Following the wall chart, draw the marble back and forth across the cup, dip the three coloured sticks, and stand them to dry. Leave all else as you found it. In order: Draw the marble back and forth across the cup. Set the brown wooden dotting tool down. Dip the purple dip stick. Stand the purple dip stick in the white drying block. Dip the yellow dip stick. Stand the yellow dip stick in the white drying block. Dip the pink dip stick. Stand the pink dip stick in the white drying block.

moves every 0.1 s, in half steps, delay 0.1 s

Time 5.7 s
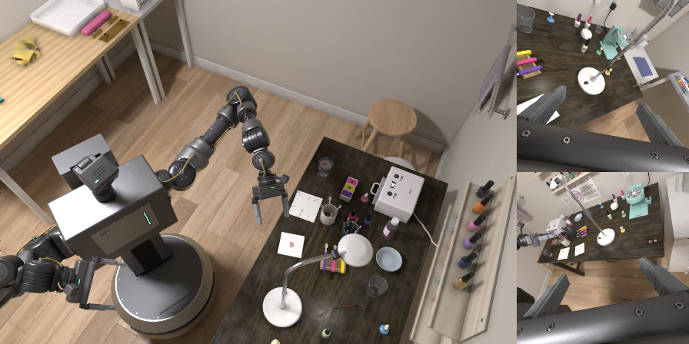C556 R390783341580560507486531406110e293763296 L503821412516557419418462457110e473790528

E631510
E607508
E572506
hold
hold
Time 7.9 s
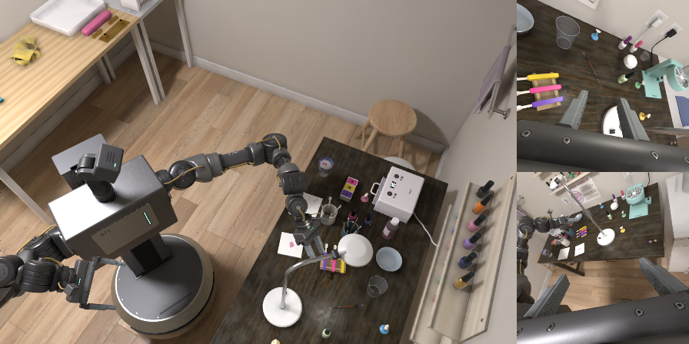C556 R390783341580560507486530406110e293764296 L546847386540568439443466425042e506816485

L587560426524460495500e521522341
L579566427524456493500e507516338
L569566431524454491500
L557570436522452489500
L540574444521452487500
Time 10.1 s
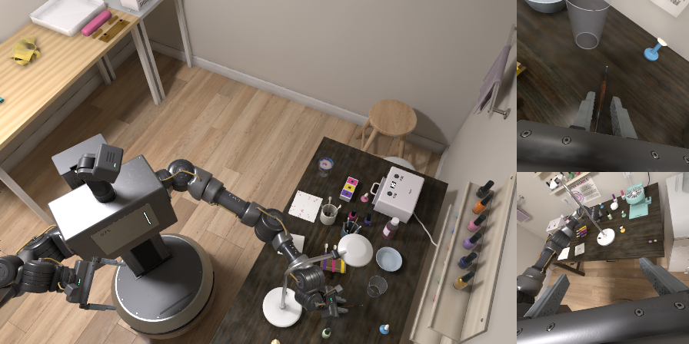C556 R390783341580560507486531406110e293763296 L571890355570571506508500400026e500832413

hold
hold
L500500500500500500474
hold
hold
hold
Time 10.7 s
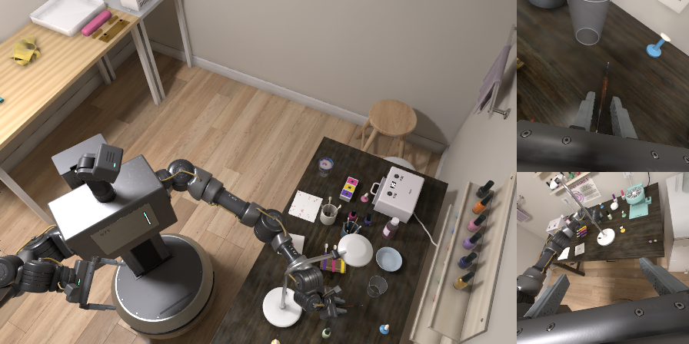C556 R390783341580560507486531406110e293763296 L570892355571570506508500400023e500833413

hold
hold
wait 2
L500474500
L500446502496500500500
L504410508484498499500
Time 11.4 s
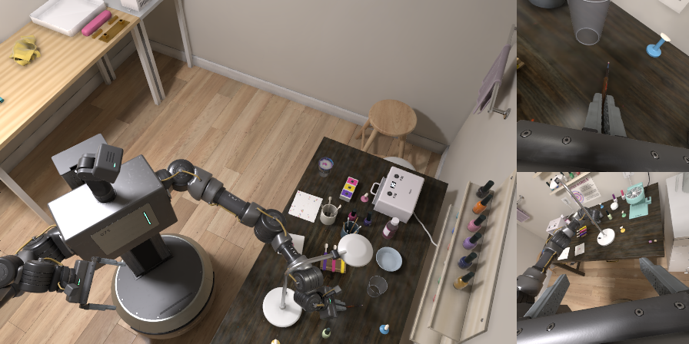C556 R390783341580560507486531406110e293763296 L570891355571571506508500400006e500832413

L509392518472496497500
L518382539462494498500
L522386559456494500500
L525396579450490504500
L524412591448488506500
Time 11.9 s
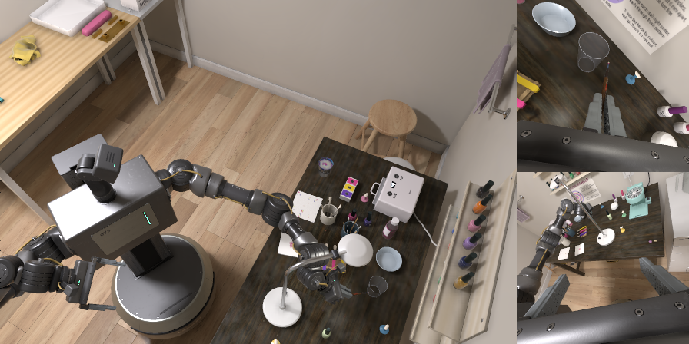C556 R390783341580560507486531406110e293763296 L574862364572569488512471405006e509825436

L522426605446486510500
L517438611445486514500
L513448619447482520500
L509458624447480522500
L501468628449476524500
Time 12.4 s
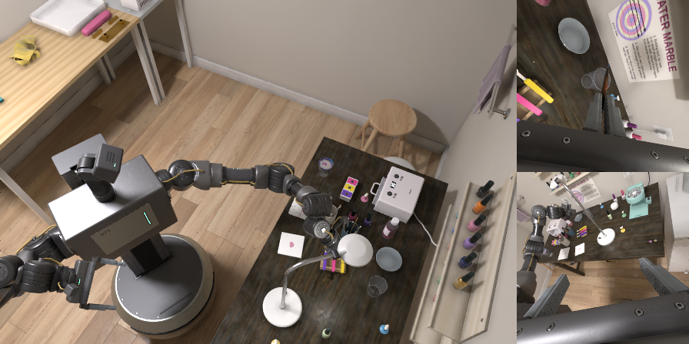C556 R390782341580560507486531406110e293763296 L578846388568566468527437428006e510823464

L497474630451474526500
L491480630455472530500
L487484630457472530500
L481486629457468530500e416350633
L475488631459466532500
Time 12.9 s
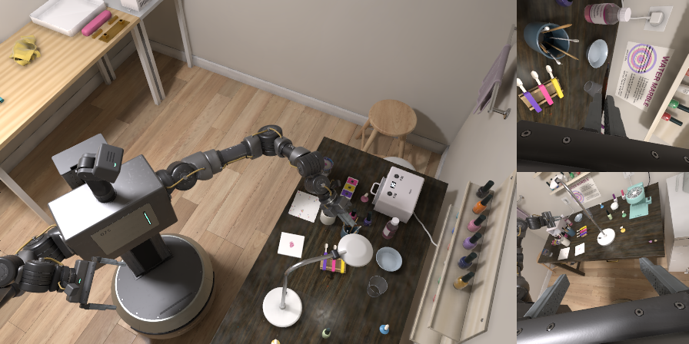C556 R390783341580560507486531406110e293763296 L577840421563564456556424468006e499808501

L470494635459462534500
L468500635461460534500
L465502633461456532500
L461502633463452533500
L457504632463448535500
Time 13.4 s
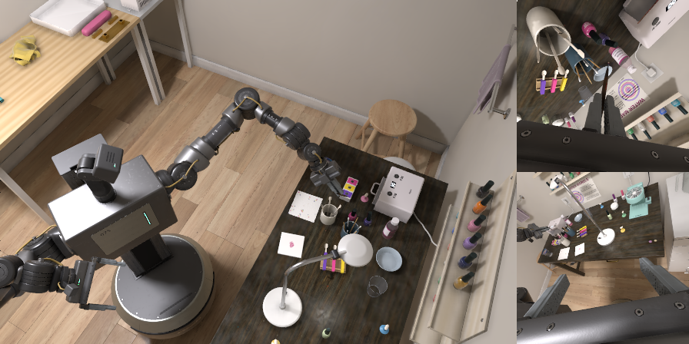C556 R390783341580560507486531406110e293764296 L569839454560565454578439517006e477784523

L457506628463448534500
L457510628463444532500
L459518628463440532500
L467530617465440531500
L480540605467442529500
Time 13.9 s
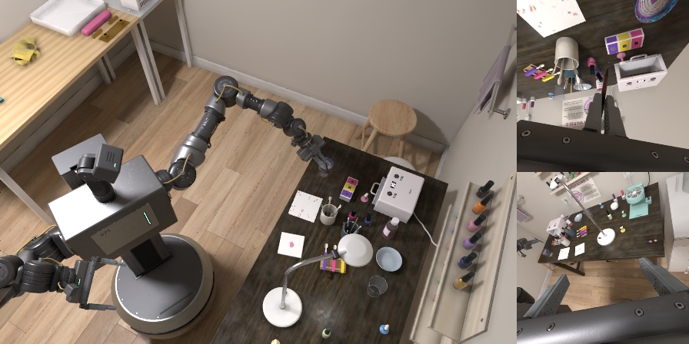C556 R390782341580560507486531406110e293764296 L558841487562568461569476568006e456783536

L495542572475456519500
L506538542486472511500
L507522516
hold
L500500500500500500500
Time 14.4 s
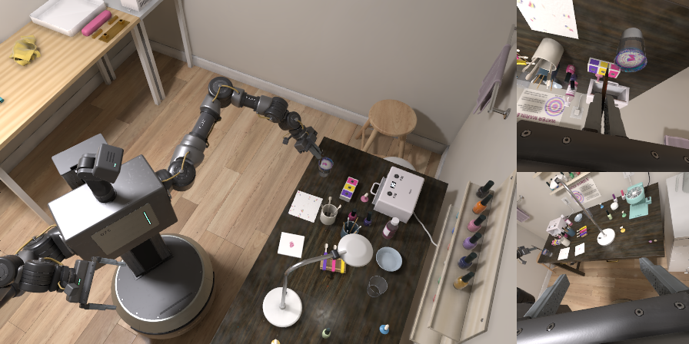C556 R390782341580560507486531406110e293764296 L556850503564571469544500590006e452788539

hold
hold
L513500513
L527500527
L540502542
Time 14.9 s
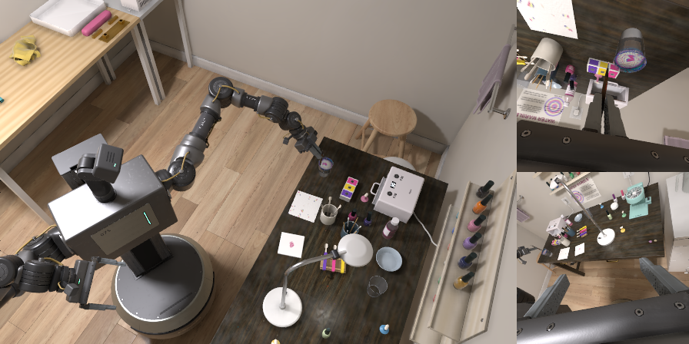C556 R390782341580560507486531406110e293764296 L557850504564571468544500590006e452788539

L548504550
L546510548
L538516540
L523524523
L510528508
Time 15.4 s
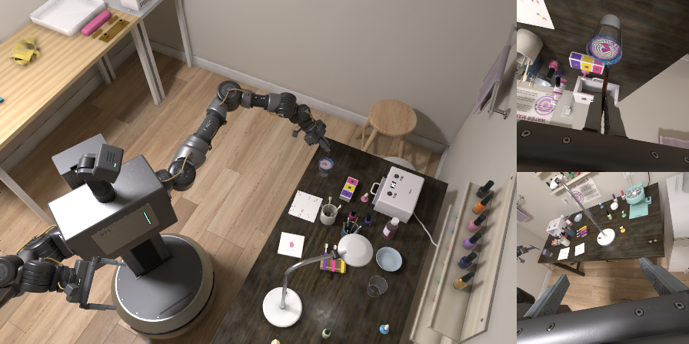C556 R390782341580560507486531406110e293764296 L567852515563571468544501590006e460790536

L502528502
L498524500
L494516496
L492504492
L489500488
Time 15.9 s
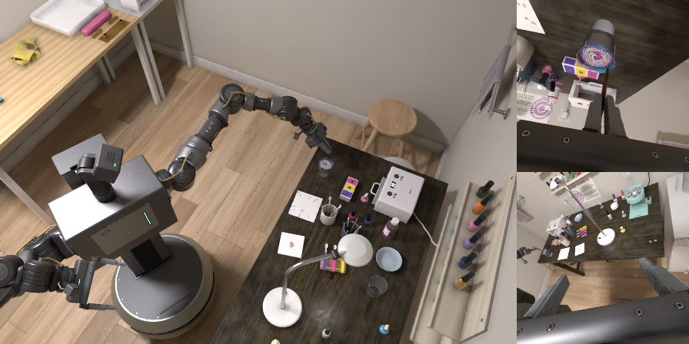C556 R390782341580560507486531406110e293764296 L568858516564570468544500590006e462794536

L485498481
L483500479
L481500479
L481500479
L483498479
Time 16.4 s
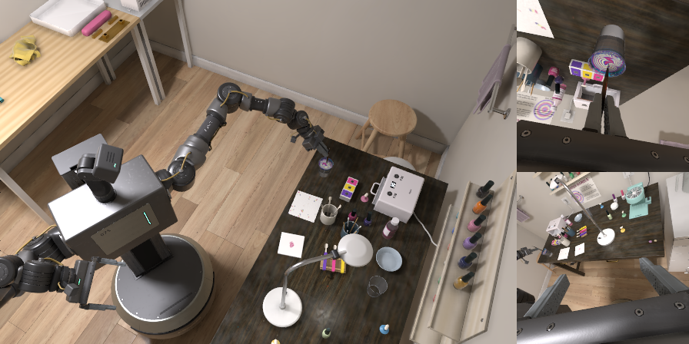C556 R390783341580560507486531406110e293764296 L565858512564571469544500590006e459793537

L483498479
L483498481
L487500483
L491498488
L494490494
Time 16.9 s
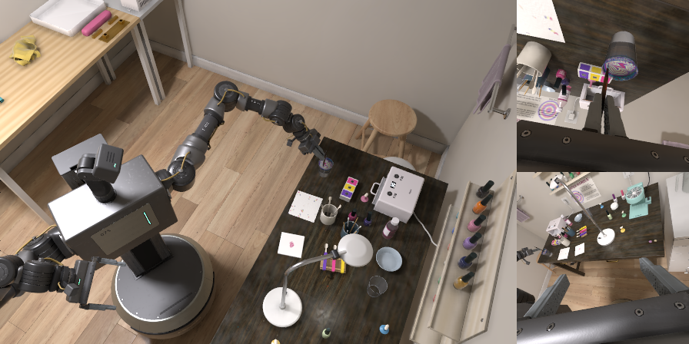C556 R390782341580560507486531406110e293764296 L561858507564570469544500590006e456793539

L498482498
L504484496
L510494494
L510510496
L504520500
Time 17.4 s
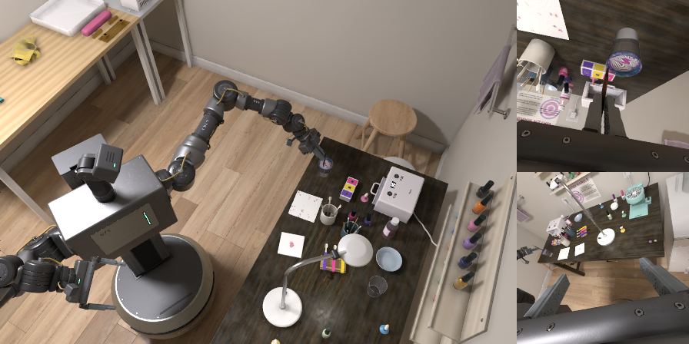C556 R390782341580560507486531406110e293764296 L561855506564571468544500590006e456792538

L504516504
L506504508
L509500512
L513498515
L515500519
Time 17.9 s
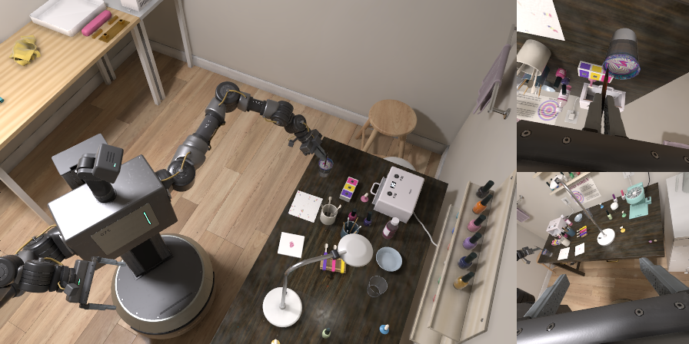C556 R390782341580560507486531406110e293764296 L563858507564570468544500590006e458793538

L517500521
L515500521
L517500519
L515500519
L515500519
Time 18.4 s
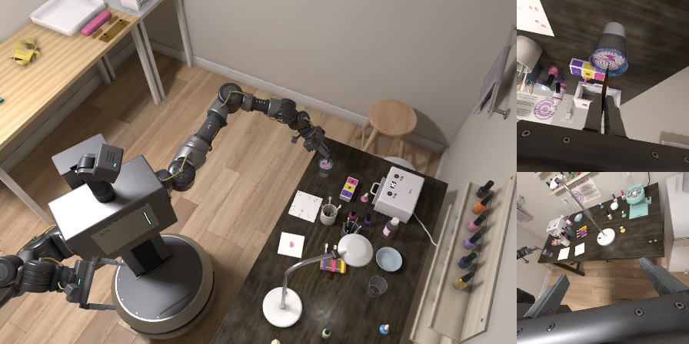C556 R390782341580560507486531406110e293764296 L567858512563571468544500590006e461794536

L511498514
L510498510
L506488506
L502482502
L502484494
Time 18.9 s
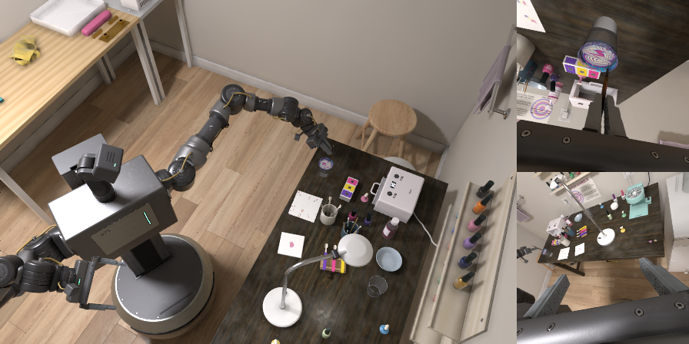C556 R390782341580560507486531406110e293764296 L570857515563571468544500590006e463794535

L502494488
L504508490
L502518496
L498516496
L492506494
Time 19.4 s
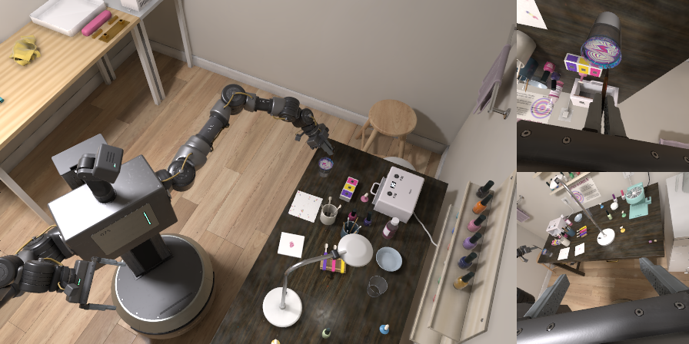C556 R390783341580560507486531406110e293764296 L570857514564571469544500590006e464794535

L488500490
L487498485
L487500483
L487500483
L485500481
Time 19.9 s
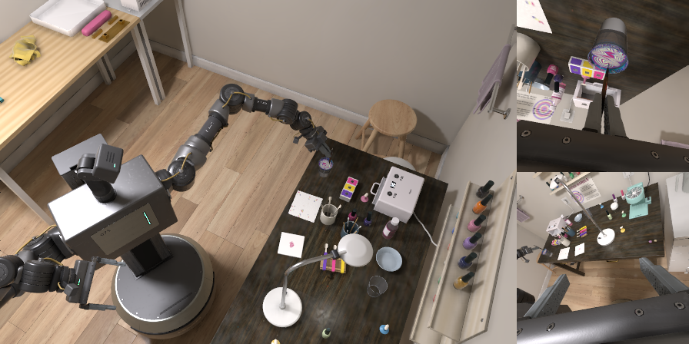C556 R390783341580560507486531406110e293764296 L568858511564570469544500590006e462794536

L485498481
L485498483
L485500485
L489500488
L492500490
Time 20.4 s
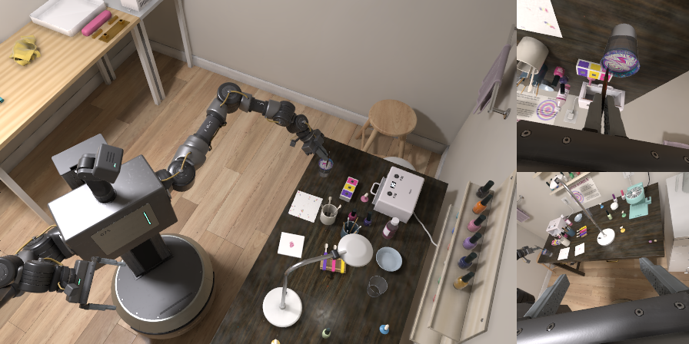C556 R390783341580560507486531406110e293764296 L564858506564570469544500590006e459793537

L496490494
L498482498
L500484500
hold
hold
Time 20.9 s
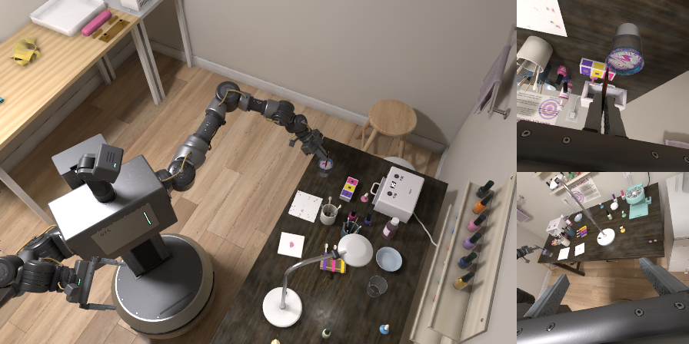C556 R390782341580560507486531406110e293764296 L563855505564571469544500590006e458792537

L500500500
hold
L498486500502500500500
L500462498502502498500
L501442476510512488500
L505438438521528475500
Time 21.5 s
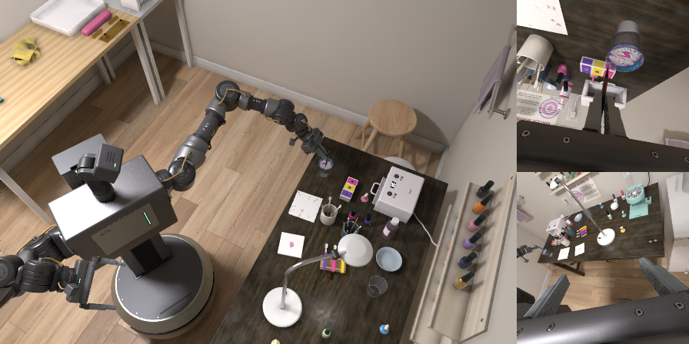C556 R390782341580560507486531406110e293764296 L563852505564571469545499590006e458790537

L508446402529538465500
L511464378534540463500
L515478369535536465500
L516488367535534469500
L515490369535532471500
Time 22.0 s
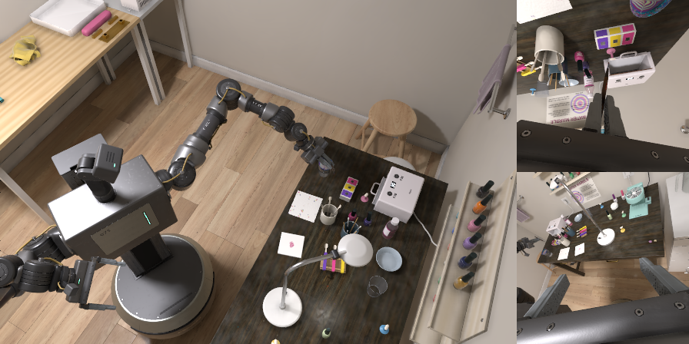C556 R390782341580560507486531406110e293763296 L565841481572561466563464569006e462786534

L515494369535530473500
L515496369537528474500
L515500369539528476500
L515502371539528478500e585552431
L515504369541528478500e587572422
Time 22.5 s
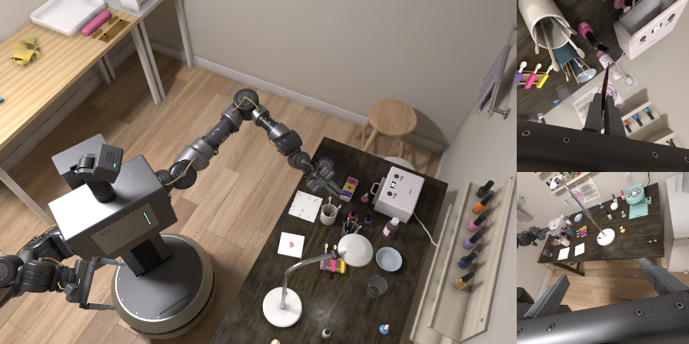C556 R390782341580560507486530406110e293763296 L570840448576555465565432534006e480790522

L513504368543528478500e590586406
L513506370545526480500
L509514372547526482500
L507516370549528482500
L505520372551528484500
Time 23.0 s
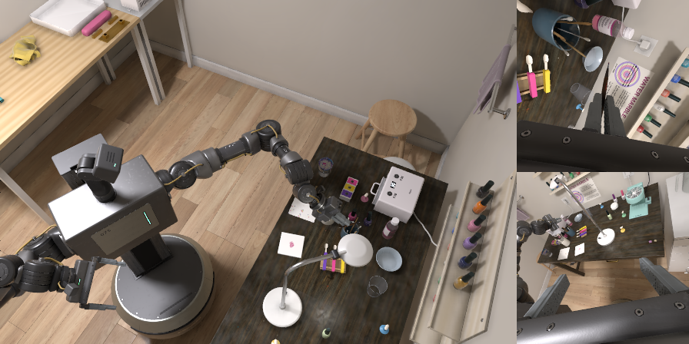C556 R390782341580560507486530406110e293763296 L573842415577555467555417489006e502811497

L503526372553528486500
L501532372557530486500
L497540376559530488500
L493550384560530490500
L491564390564532493500
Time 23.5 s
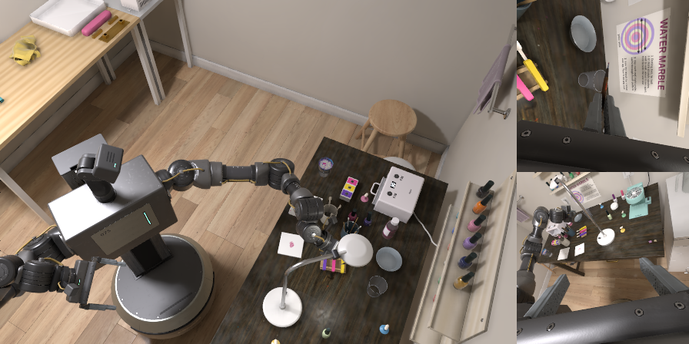C556 R390783341580560507485531406110e293763296 L574849383576560475536429439006e511822460

L488578401566530497500
L488592413566528499500
L487606431564524503500
L488616455558518504500
L491612476546512504500
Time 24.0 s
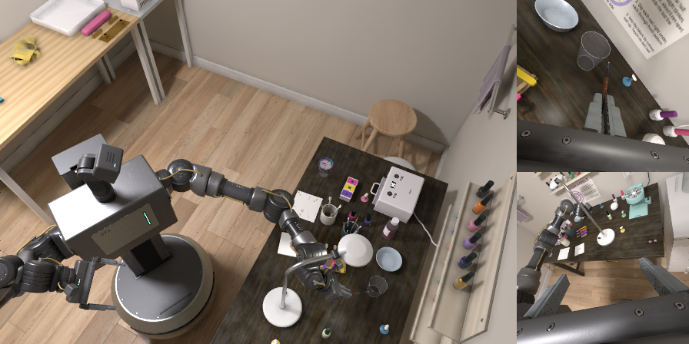C556 R390783341580560507485531406110e293763296 L572869359572569493514475404006e507823425

L496596494530506503500
L502570502516502501500
L502548504
L502526504500500500500
L500512502
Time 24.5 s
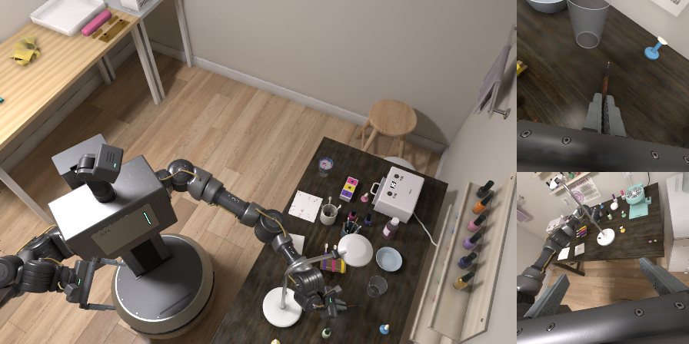C556 R390783341580560507486531406110e293763296 L570890355571570507509501400006e499829411

hold
hold
L500502500500500500520
hold
hold
hold
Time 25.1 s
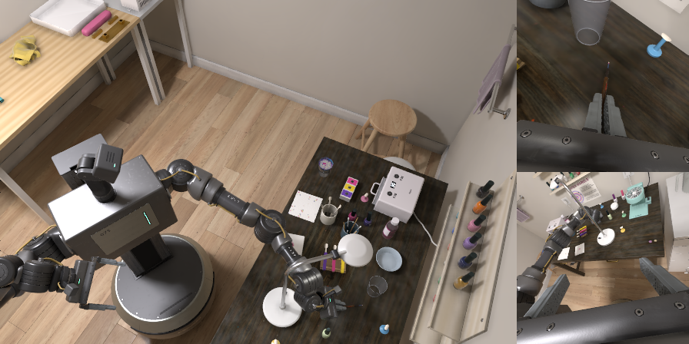C556 R390782341580560507486531406110e293764296 L570892355571571506509500400007e499830411

hold
hold
L504490504
L510470504
L520444507496502500500
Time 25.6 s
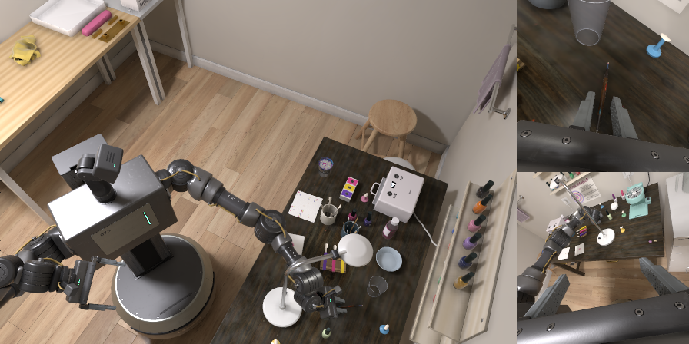C556 R390783341580560507486531406110e293764296 L571891356571571506509500400026e500830411

L527430513492506496500
L537422532486508491500
L540420554482512489500
L537418572481514487500
L525416583481514485500
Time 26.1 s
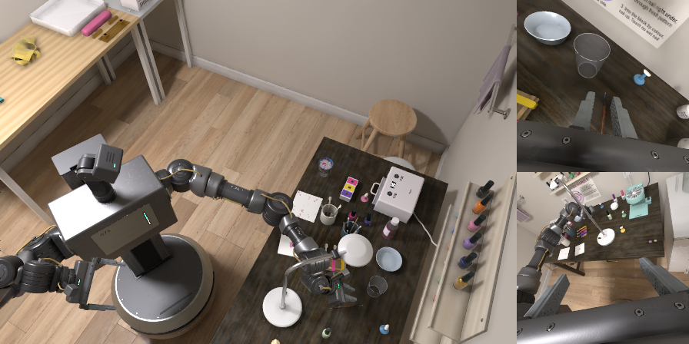C556 R390783341580560507486531406110e293764296 L579872363575566494501490401026e507823425

L509420584483514483500e524474647
L496422588483514479500e510470651
L488426590485516477500e496476654
L480428591487516475500
L478426589489516474500
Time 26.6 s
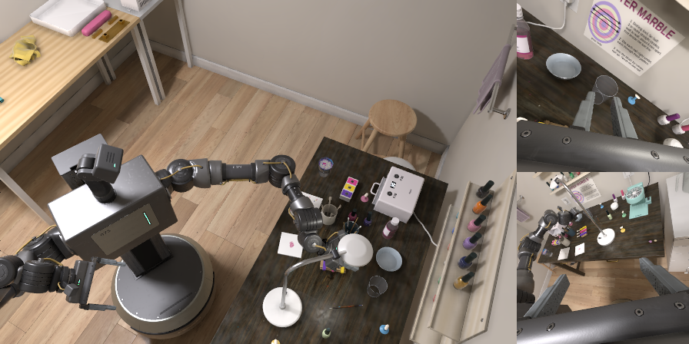C556 R390782341580560507486531406110e293764296 L579852385583550475486477404026e511817463

L478428585491516474500
L485434569493514478500
L492450552495510484500
L499470528498506490500
L502486512
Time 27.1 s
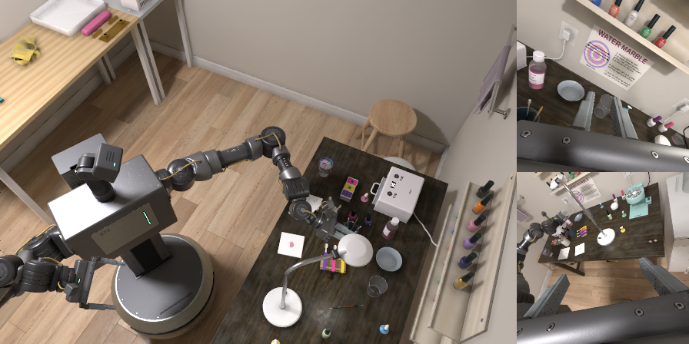C556 R390782341580560507486531406110e293763296 L575837403587532463471475408026e503811493

hold
hold
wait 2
R500502500 L500502500
L500504500
hold
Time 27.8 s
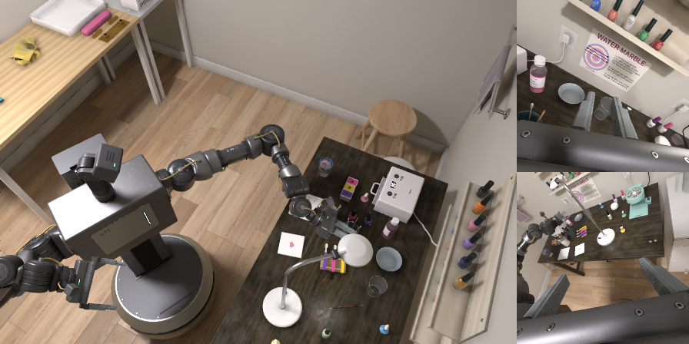C556 R390783341580560507486531406110e293763296 L575836404587531463470475408026e502810495

hold
hold
B500500501
B499500506
B498500513
B497500521
